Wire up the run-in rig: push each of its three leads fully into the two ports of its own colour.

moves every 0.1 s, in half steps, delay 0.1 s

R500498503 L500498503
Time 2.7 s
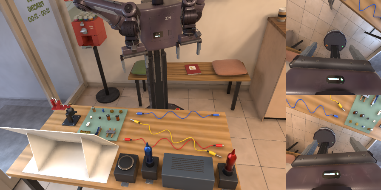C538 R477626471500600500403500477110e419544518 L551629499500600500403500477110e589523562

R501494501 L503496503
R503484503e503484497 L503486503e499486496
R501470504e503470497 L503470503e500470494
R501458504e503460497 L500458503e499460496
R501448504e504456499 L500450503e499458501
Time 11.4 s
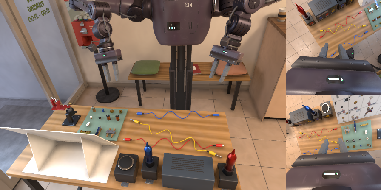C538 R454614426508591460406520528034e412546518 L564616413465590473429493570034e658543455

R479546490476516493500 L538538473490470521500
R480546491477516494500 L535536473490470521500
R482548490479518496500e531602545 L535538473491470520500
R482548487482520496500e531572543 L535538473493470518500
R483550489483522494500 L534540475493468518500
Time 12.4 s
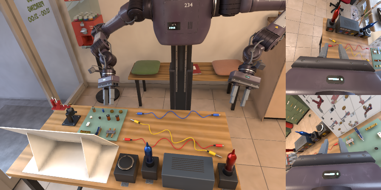C538 R444642418494572431425542550034e425597539 L583639397464570438407469520034e670564478

R499544487499528496500 L518538482500464511500
R500542489501528496500 L514536483501464510500e486506455
R504540490503526494500 L511538483504464510500e482512450
R507538490506526494500 L507538484507464510500
R506536492509526494500 L503536486508464509500
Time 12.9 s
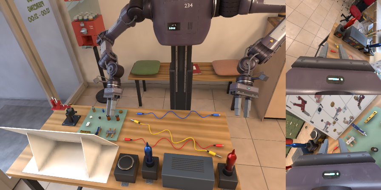C538 R444655414480573434443546568034e430608536 L587649391479567429410459488034e667566467

R509534492510524493500 L500534486508466506500
R511530492511524494500 L499534490511466506500
R513528493513524493500 L496534493513464504500
R513524493513522493500 L492532494513466504500e462546453
R510518496510516496500 L486522497510476504500e477570489
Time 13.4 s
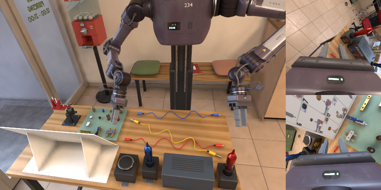C538 R446664411471580448464541584034e440620526 L587660387498574433422457454034e658570451

R507512499507512499500 L493514501508484503500e487578516
R507508501506510497500 L496508501507486501500e489578523
R507506501506508497500 L496508501507488501500e482578524
R504506499506508497500 L496510499507488501500e477574523
R506510497507510499500 L492512497507484501500e465586527
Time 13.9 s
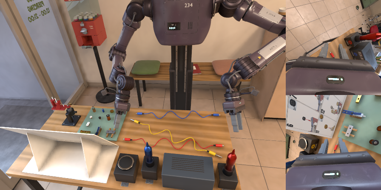C538 R449668410468585458475535590034e447626519 L585665387508579440433459438034e654590454

R510512496508512497500 L487514496510480501500e439606532
R513516496511514494500 L486518497514478500500e416614532
R516516496514516494500 L482518499517474500500e385616532
R517516497516518493500 L477520500518472501500e358608534
R518516496516520493500 L473522501521470501500e344586533
